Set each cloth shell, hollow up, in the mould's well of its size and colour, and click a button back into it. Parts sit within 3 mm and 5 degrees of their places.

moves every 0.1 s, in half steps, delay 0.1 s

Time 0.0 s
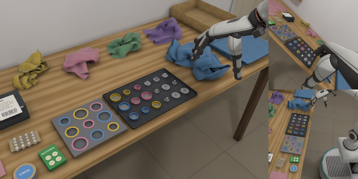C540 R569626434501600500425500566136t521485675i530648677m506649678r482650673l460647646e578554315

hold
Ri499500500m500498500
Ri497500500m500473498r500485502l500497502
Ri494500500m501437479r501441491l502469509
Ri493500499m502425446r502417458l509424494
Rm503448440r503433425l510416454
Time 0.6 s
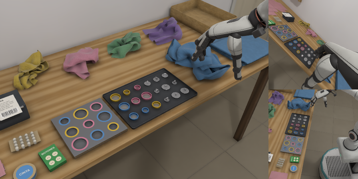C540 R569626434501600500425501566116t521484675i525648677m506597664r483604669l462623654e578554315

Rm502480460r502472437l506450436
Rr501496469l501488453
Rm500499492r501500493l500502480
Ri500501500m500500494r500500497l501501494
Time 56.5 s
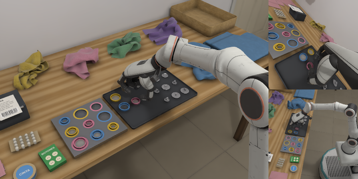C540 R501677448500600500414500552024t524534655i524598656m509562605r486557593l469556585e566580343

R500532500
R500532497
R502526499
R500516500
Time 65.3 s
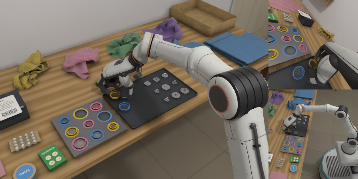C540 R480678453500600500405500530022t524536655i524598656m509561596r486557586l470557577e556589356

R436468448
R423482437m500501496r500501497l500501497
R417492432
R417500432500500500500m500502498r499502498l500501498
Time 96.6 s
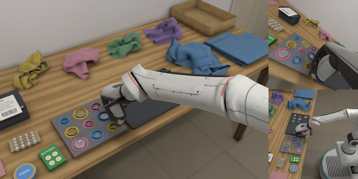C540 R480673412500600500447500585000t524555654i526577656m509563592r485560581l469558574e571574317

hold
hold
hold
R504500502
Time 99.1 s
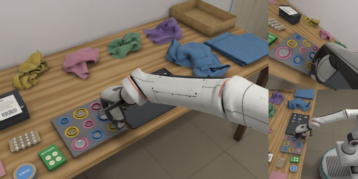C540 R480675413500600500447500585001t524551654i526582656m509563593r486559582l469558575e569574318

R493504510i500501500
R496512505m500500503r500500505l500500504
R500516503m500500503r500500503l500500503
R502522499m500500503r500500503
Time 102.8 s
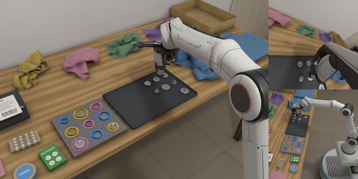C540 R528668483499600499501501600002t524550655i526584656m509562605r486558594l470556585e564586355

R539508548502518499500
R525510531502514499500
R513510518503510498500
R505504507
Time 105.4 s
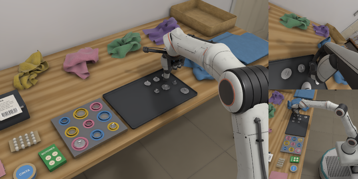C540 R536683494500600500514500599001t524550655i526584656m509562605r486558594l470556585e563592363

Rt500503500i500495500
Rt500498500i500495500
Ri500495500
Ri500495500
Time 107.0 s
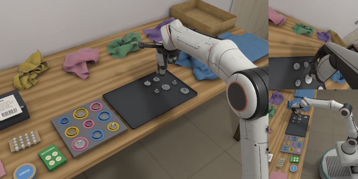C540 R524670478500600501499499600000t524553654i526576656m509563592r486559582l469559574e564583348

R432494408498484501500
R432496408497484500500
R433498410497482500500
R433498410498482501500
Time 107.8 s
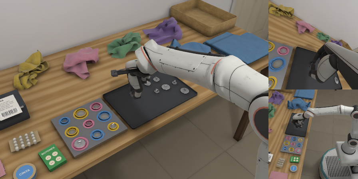C540 R495669440500600501474499596000t524553654i526576656m509563592r486560582l469559574e566575326

R432502411497482500500
R432504411498482501500
R434504412497484502500
R434504412497484502500
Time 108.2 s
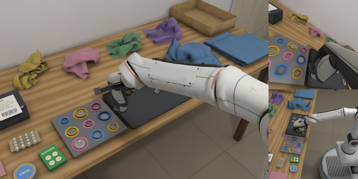C540 R481669420501600501461499592000t524553654i526576656m509563592r486560582l469559574e568574320

R441510421498482501500
R451514434498482501500
R466514456497486502500
R479514474497490502500
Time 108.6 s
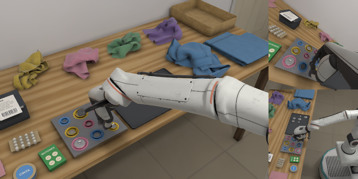C540 R469671404500600501450499587000t525553654i526576656m509563592r486560582l469559574e568574318

R491510487498494501500
R498504497
R500500500498498501500
hold
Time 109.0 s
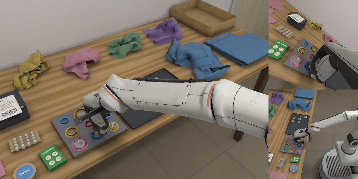C540 R467673402500600500447500585000t525553654i526576656m509563592r486560582l469559574e567574318

hold
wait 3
R503498500
hold
R503498500
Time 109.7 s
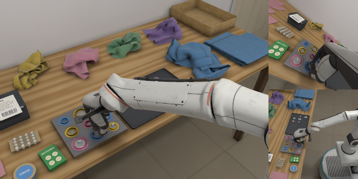C540 R467673402500600500446500584000t525553654i526576656m509563592r486560582l469559574e567574318

hold
hold
R502510499
R500520497
R500524497
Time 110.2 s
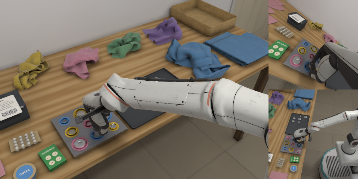C540 R467675402500600500446500584000t525553654i526576656m509563592r486560582l469559574e566574318

R500520500
R500516500
R502510499
hold
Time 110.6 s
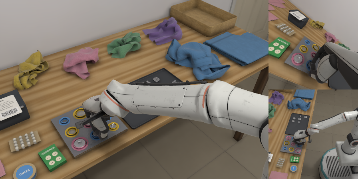C540 R466679402500600500446500584000t525553654i526576656m509563592r486560582l469559574e565575319

hold
hold
hold
R501500502t500502500i501498499
Rt500500499i500499500
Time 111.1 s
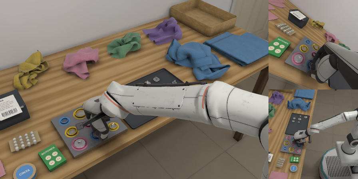C540 R467679402500600500446500584000t525553654i526576656m509563592r486560582l469559574e565575319

R502498499t500499500i500501500
R502494499t500498500i499502500
R502484499t500498500i499503500
R500476500t500497500i499503500
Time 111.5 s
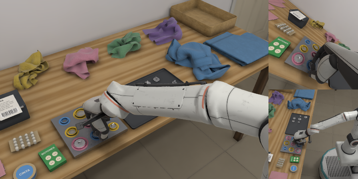C540 R467679402500600500446500584000t524552654i526577657m509563592r486560582l469559574e566575319

R496476505t500497500i499506500m500500503r500499503l500499502
R494484512t500499500m500501505r500500505l500498505
R493496515m499500506r499501505l500499505
R494506512m499501505r499501505l501498507
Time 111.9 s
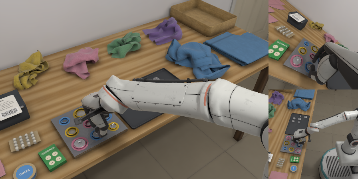C540 R465675403500600500446500584003t524549654i525584657m509563596r486560586l469557578e565575320

R496512505m500500503r500500503l501498504
R500518500m500500503r500500502l501499504
R502522496m500500503r500499502
R502526496t500500501m500500503
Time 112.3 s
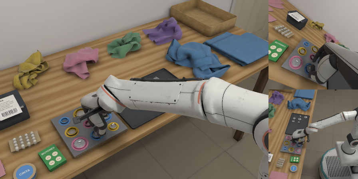C540 R464678404500600500446500584002t524550653i525584657m509563600r486560590l470555584e563575321

R502534496m500500503
R502540496t501498504r500499501
R504546495m500500502
R505552497t501494507m500499502r500499501
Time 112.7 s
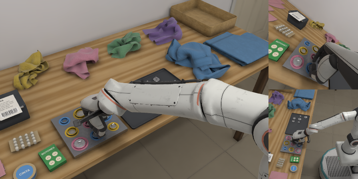C540 R464679404499600500446499584000t523554648i525584657m509563603r486559592l470556584e563575321

R505552497t502493509r500499501
Rt502492511r500499501
R504550499t503490513r500499501
Rt503488514
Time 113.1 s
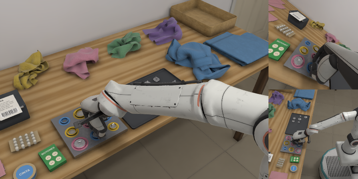C540 R464680403499600500446499584000t523555647i525584657m509562605r486558593l470556584e563575321

R506546501t504487515
R500526503t504486515
R495504503t505485515
R495480503t505484513
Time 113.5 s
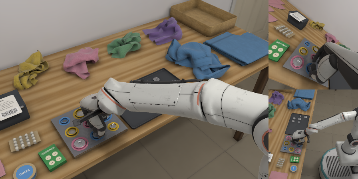C540 R463678404500600499446500584001t524551655i525584657m509562605r486557593l470556584e563575322

R500462503
R509458509503502500500
R521464519503504500500t498504496
R543476540500506500500t497510492
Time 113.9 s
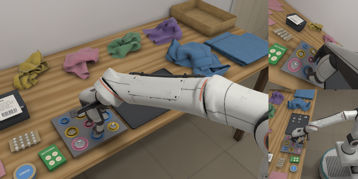C540 R465670407500600500447500585012t528539663i525584657m509562605r486557593l470556584e565575320

R564482558500508500500t497510492
R576488569500508500500
R576492569500508500500
R575496567500508500500
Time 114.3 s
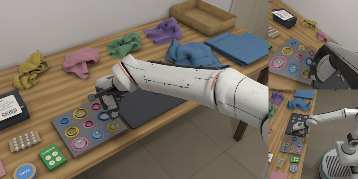C540 R479668421500600499453500588002t525549655i525584657m509562605r486557593l470556584e568575321

R575498567500508500500
R575498567502508499500
R576498569502508499500
R576498569502508499500
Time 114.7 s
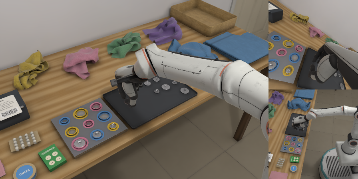C540 R496667436500600499458501591002t525550655i525584657m509562605r486557593l470556584e568575324

R575500567502508499500
R575500567502508499500
R573500568503508500500
R573502568503508500500
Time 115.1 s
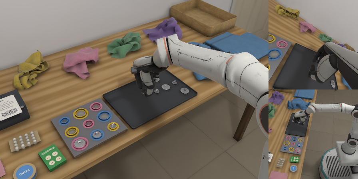C540 R512667451499600499463501593002t525550655i525584657m509562605r486557593l470556584e569576330

R575502567502508499500
R575502567502508499500
R570506563502508499500
R560508553502508499500
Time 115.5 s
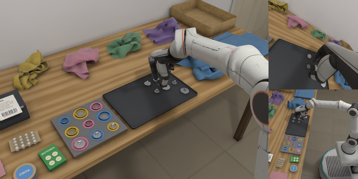C540 R528669466499600499468501595002t525550655i525584657m509562605r486557593l470556584e569579339

R546510541502508499500
R530510525
R518510514502504499500
hold
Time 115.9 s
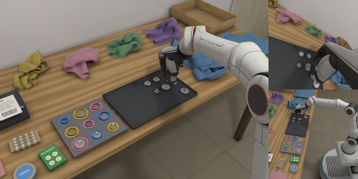C540 R535671472500600499472501596002t525550655i525584657m509562605r486557593l470556584e570580344

R503500500
hold
hold
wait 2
R498498497
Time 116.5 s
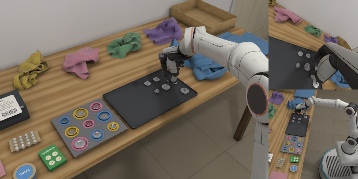C540 R535671473500600499473501596002t525550655i525584657m509562605r486557593l470556584e570580344

hold
hold
hold
R502514499
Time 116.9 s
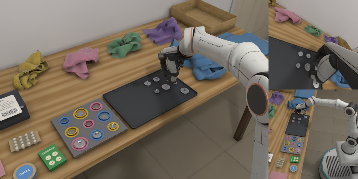C540 R535671473500600499473501596002t525550655i525584657m509562605r486557593l470556584e570580344

R502530499
R501542502
R501540502
R502534499
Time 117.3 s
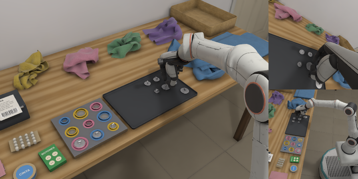C540 R535679473500600499473501596002t525550655i525584657m509562605r486557593l470556584e570582347

R500526497
R500514497
hold
hold
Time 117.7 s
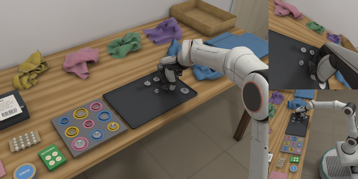C540 R535683473500600499473501596002t525550655i525584657m509562605r486557593l470556584e569582348

Rt500501500i501497500
Rt500503500i501495500
Rt500504500
Rt500504500i500495500
Rt500504500i500495500
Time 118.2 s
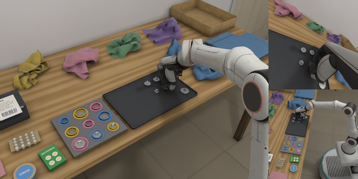C540 R535683473500600499473501596000t525553655i526579657m509562605r486557593l470556584e569582348

Rt500504500i500495500
Rt500501499i500499499
Rt501503497i501497497m500500496r500500496l501500497
Rm500499495
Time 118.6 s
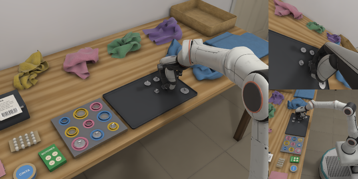C540 R535683473500600499473501596000t525554655i526577657m509562604r486557592l470556584e569582348

R502490499t500504498i500496498m500500495r500500496l501501496
R502478499i500496499m500500495r500500496l501501496
R500462500m500500495r500500496
R497452495m500500496r500501496l500501497
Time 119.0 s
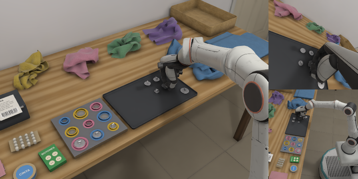C540 R535679473500600499473500596000t524555654i526577657m509561597r486557587l470557578e570581347

R477448482500498500500m500500496r500501496l500501497
R457452467500496500500
R436468452500494500500m500501497r500501497l500501498
R425482443500492500500
